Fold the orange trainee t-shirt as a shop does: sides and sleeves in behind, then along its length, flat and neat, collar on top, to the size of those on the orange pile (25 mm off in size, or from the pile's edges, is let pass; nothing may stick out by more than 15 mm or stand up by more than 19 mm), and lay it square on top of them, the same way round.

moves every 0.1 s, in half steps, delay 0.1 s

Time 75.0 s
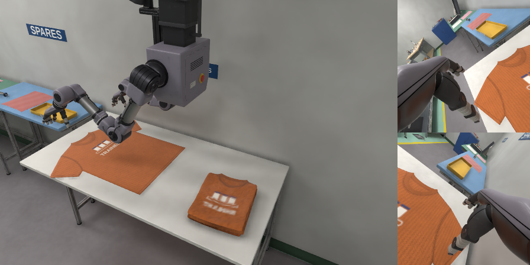C532 R366722691500600500411500546096t515488623i526605624m505606625r484606622l460602603e454684636 L316691579500600500589500454096t515512623i526395624m505394625r484394622l460398603e404683547

hold
E508500
E528500
E557500
E589500
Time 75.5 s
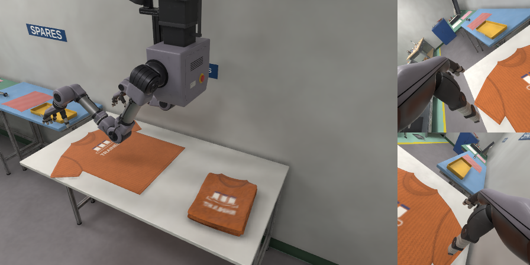C532 R366722691500600500411500546096t515488623i526605624m505606625r484606622l460602603e454684636 L316691579500600500589500454096t515512623i526395624m505394625r484394622l460398603e404683547

E617500
E640500
E653500
E659500
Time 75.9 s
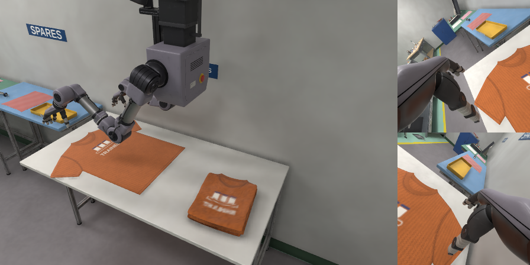C532 R366722691500600500411500546096t515488623i526605624m505606625r484606622l460602603e454684636 L316691579500600500589500454096t515512623i526395624m505394625r484394622l460398603e404683547

E655500
E641500
E618500
E587500
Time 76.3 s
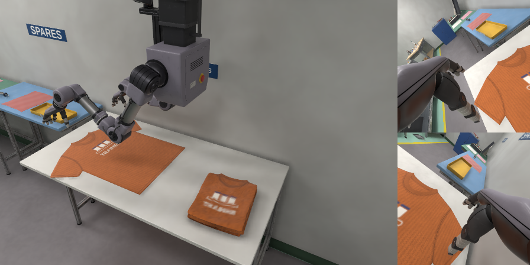C532 R366722691500600500411500546096t515488623i526605624m505606625r484606622l460602603e454684636 L316691579500600500589500454096t515512623i526395624m505394625r484394622l460398603e404683547

E552500
hold
hold
hold
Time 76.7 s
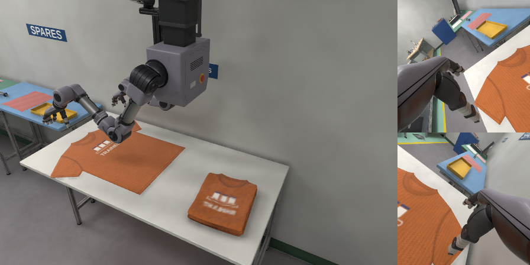C532 R366722691500600500411500546096t515488623i526605624m505606625r484606622l460602603e454684636 L316691579500600500589500454096t515512623i526395624m505394625r484394622l460398603e404683547

hold
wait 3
B499502497
B498507492
B497513486
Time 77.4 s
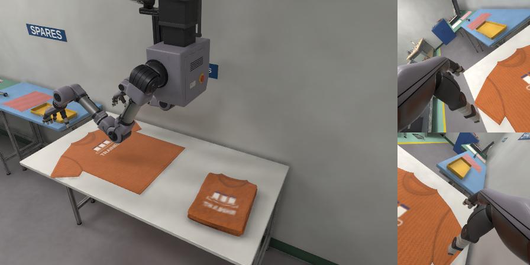C532 R367722691500600500412500547096t515488623i526605624m505606625r484606622l460602603e454684635 L316691580500600500588500453096t515512623i526395624m505394625r484394622l460398603e403683546

B496518481
B495524474
B493529468
B492534463
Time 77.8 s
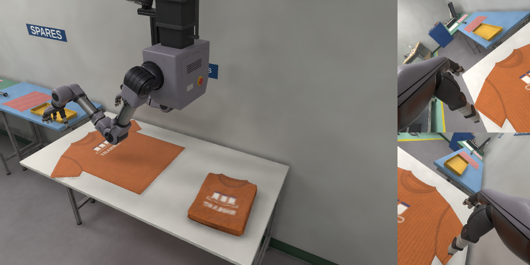C532 R373722689500600500415500553096t515488623i526605624m505606625r484606622l460602603e456684627 L314691582500600500585500447096t515512623i526395624m505394625r484394622l460398603e399683543

B491539458
B491544453
B490548448
B490551444
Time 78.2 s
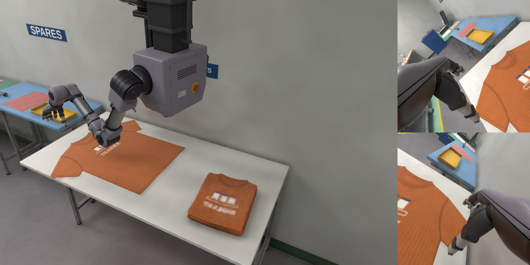C532 R385722684500600500423500564096t515488623i526605624m505606625r484606622l460602603e458684611 L311691586500600500577500436096t515512623i526395624m505394625r484394622l460398603e390683536

B489555440
B488559436
B488563432
B488566428
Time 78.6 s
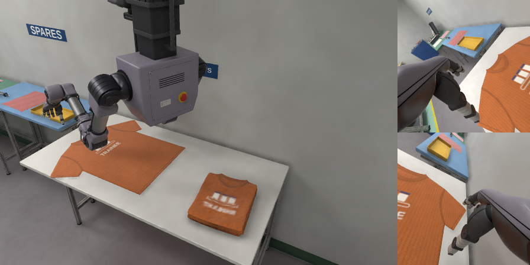C532 R399722676500600500437500578096t515488623i526605624m505606625r484606622l460602603e457684590 L309691594500600500563500422096t515512623i526395624m505394625r484394622l460398603e375683529

B488567428
B487568426
B487571423
B487573421
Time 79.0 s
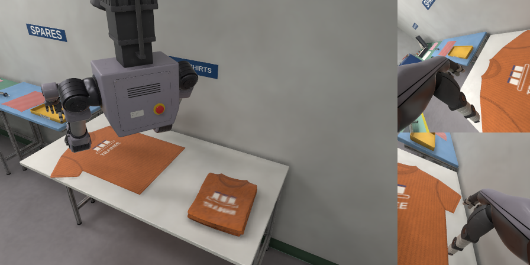C532 R414722662500600500457500590096t515488623i526605624m505606625r484606622l460602603e451684565 L307691603500600500543500410096t515512623i526395624m505394625r484394622l460398603e357683525

B487572422
B487572422
B486572422
B486573421
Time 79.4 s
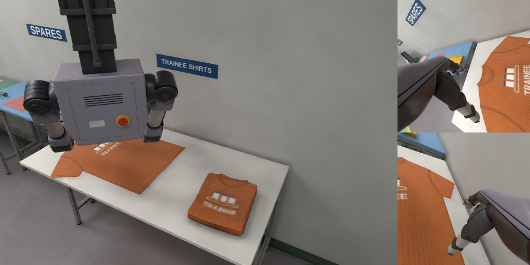C532 R425722645500600500479500598096t515488623i526605624m505606625r484606622l460602603e438684542 L307691612500600500521500402096t515512623i526395624m505394625r484394622l460398603e338683524

B487571423
B487570424
B488568427
B488565430
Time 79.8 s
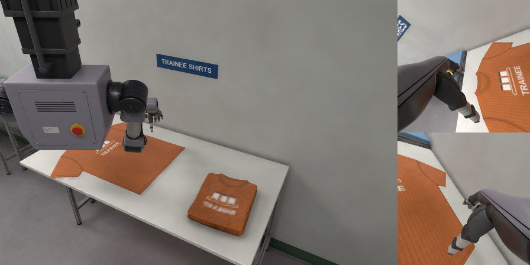C532 R432722626499600500502500600096t515488623i526605624m505606625r484606622l460602603e421684523 L310691621500600500498500400096t515512623i526395624m505394625r484394622l460398603e320683528

B488563431
B488560435
B489557437
B489554441
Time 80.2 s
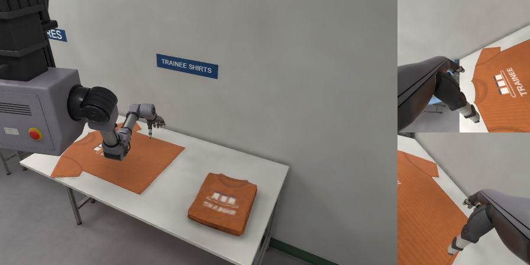C532 R434722608500600500522500598096t515488623i526605624m505606625r484606622l460602603e403684509 L314691628500600500478500402096t515512623i526395624m505394625r484394622l460398603e305683536

B490548448
B490545452
B491540457
B492535461
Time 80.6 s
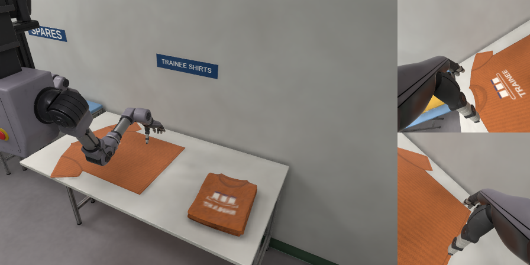C532 R433722595500600500536500593096t515488623i526605624m505606625r484606622l460602603e388684502 L317691633500600500464500407096t515512623i526395624m505394625r484394622l460398603e295683542

B494529468
B495524473
B495520478
B496514484
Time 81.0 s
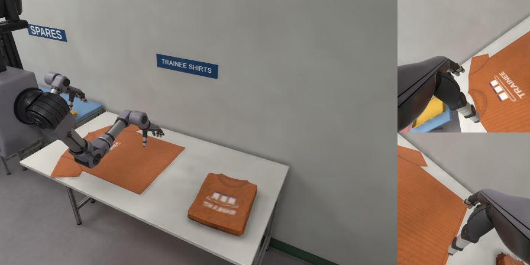C532 R432722588500600500544500590096t515488623i526605624m505606625r484606622l460602603e380684499 L320691635500600500456500410096t515512623i526395624m505394625r484394622l460398603e290683547

B498508491
hold
hold
hold
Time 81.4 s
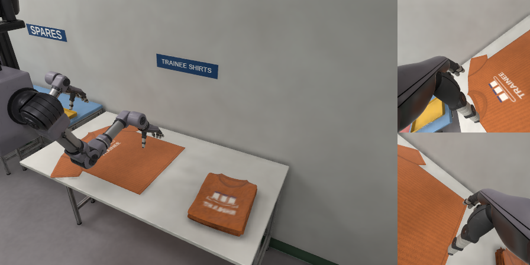C532 R432722587500600500545500589096t515488623i526605624m505606625r484606622l460602603e378684499 L320691636500600500455500411096t515512623i526395624m505394625r484394622l460398603e289683548

hold
hold
E498500
E487499
E466497
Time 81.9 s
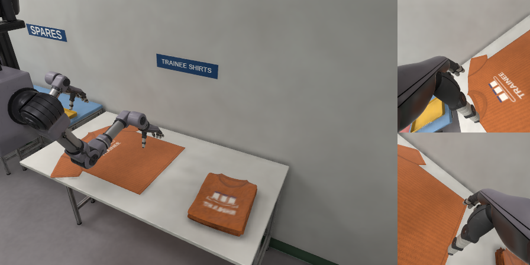C532 R432722587500600500545500589096t515488623i526605624m505606625r484606622l460602603e378684499 L320691636500600500455500411096t515512623i526395624m505394625r484394622l460398603e289683548

E440494
E412491
E386489
E364487
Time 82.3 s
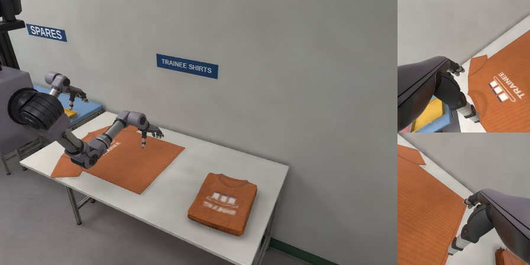C532 R432722587500600500545500589096t515488623i526605624m505606625r484606622l460602603e378684499 L320691636500600500455500411096t515512623i526395624m505394625r484394622l460398603e289683548

E346486
E334484
E327484
E327483
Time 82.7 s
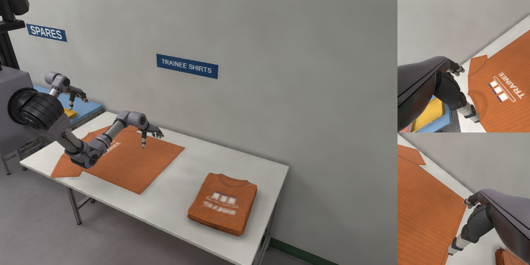C532 R432722587500600500545500589096t515488623i526605624m505606625r484606622l460602603e378684499 L320691636500600500455500411096t515512623i526395624m505394625r484394622l460398603e289683548

E331484
E343485
E359487
E380489
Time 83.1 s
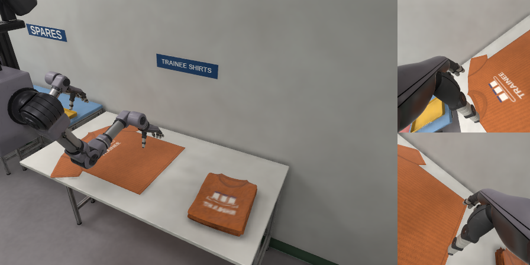C532 R432722587500600500545500589096t515488623i526605624m505606625r484606622l460602603e378684499 L320691636500600500455500411096t515512623i526395624m505394625r484394622l460398603e289683548

E406491
E433493
hold
hold
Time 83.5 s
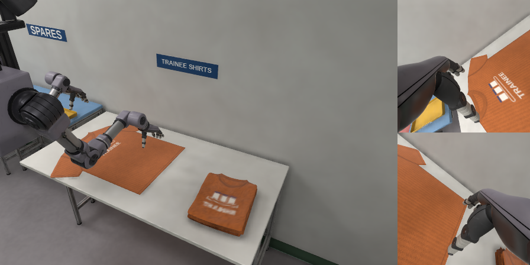C532 R432722587500600500545500589096t515488623i526605624m505606625r484606622l460602603e378684499 L320691636500600500455500411096t515512623i526395624m505394625r484394622l460398603e289683548

hold
hold
hold
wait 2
R500508488t500502501i500498501m500498500r500498500l500499501 L490518497t500498501i500502501m500502500r500502500l500501501
